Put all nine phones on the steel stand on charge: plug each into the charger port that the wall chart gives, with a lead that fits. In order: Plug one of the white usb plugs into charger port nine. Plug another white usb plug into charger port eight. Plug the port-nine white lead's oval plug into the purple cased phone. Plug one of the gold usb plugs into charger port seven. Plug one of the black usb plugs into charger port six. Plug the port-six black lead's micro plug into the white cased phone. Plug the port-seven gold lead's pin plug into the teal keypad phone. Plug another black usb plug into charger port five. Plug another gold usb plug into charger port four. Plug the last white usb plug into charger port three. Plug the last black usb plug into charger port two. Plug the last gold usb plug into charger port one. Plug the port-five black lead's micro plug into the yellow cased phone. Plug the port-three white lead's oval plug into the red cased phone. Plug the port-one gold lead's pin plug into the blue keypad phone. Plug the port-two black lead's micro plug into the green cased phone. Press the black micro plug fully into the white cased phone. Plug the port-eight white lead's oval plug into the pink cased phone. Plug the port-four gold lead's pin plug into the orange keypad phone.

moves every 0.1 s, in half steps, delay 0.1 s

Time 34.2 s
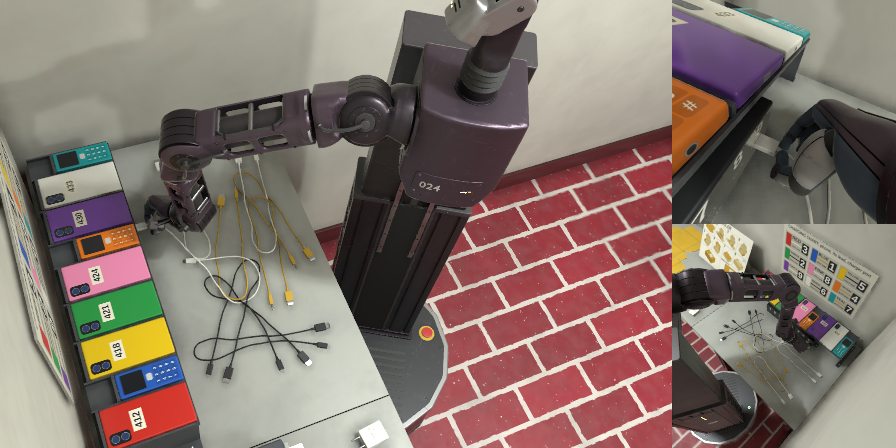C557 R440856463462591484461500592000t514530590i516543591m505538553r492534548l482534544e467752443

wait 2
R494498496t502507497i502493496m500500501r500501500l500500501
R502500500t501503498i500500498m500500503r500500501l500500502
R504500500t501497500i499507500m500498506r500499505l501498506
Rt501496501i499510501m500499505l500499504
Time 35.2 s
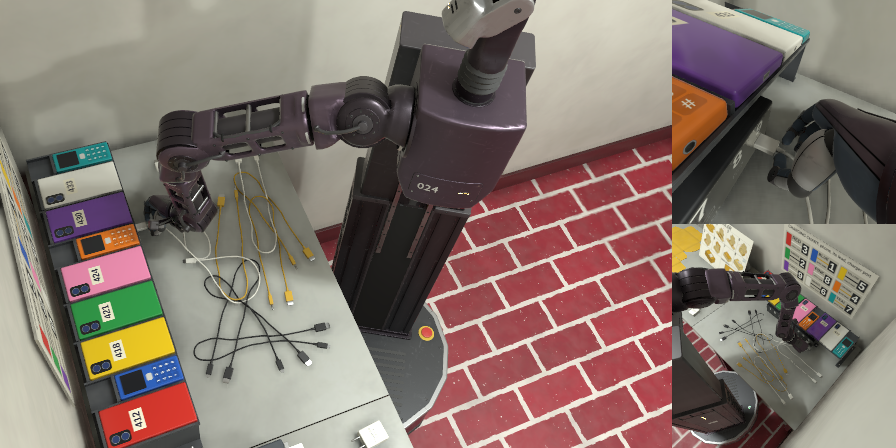C557 R440856464461591484460500592006t515526590i515553592m506537559r492534552l482534548e467752443

R518486505i500499500r500500502l500500501
R525480509i500499500
R537470514t500501500l501499502
R545460519
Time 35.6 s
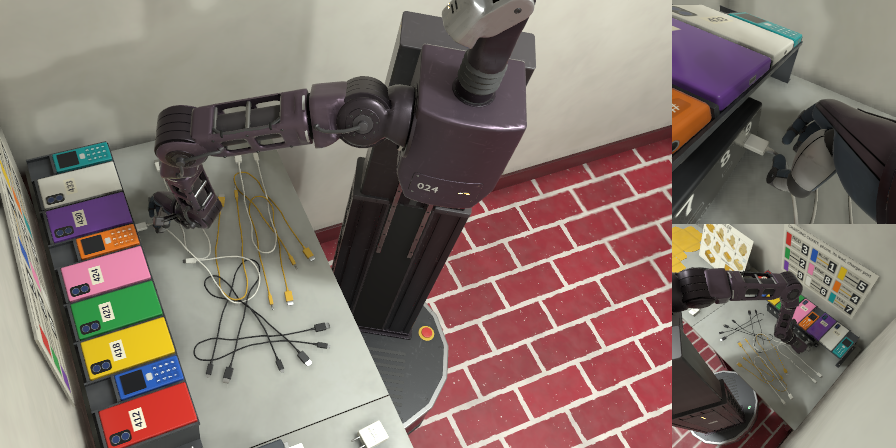C557 R443854465461591484460500592007t515525591i515554592m506537562r492534555l482533549e466750445

R539462516
R527470510
R514482505
hold
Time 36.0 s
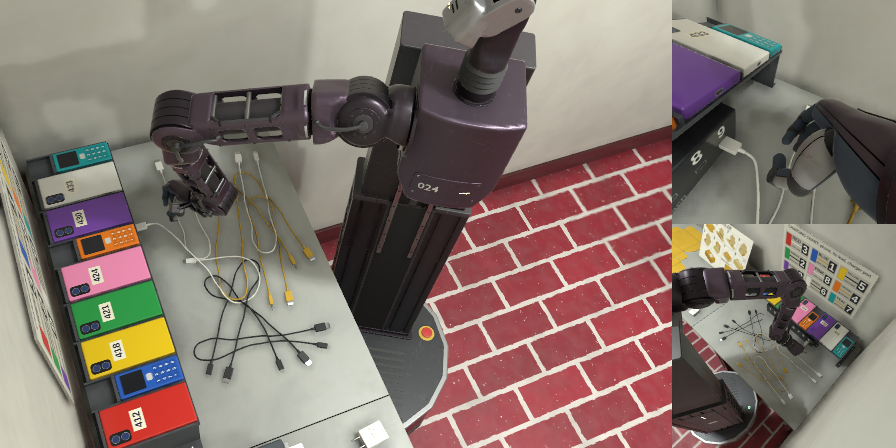C557 R450846468461591484460500592006t515526591i515553592m506537562r492534555l482532550e465744448

hold
hold
B500499496
B499495483
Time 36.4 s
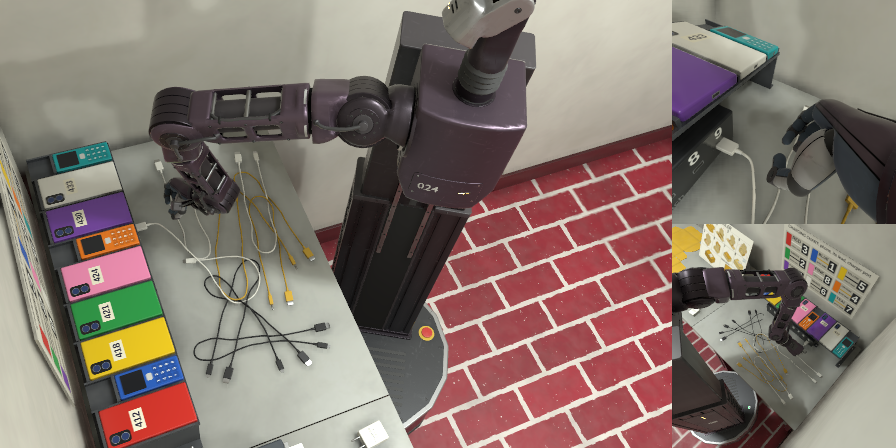C557 R451846469461591484461500592006t515526590i515553592m506537562r492534555l482532550e465743448

B497489466
B496484452
B495481442
B494480436
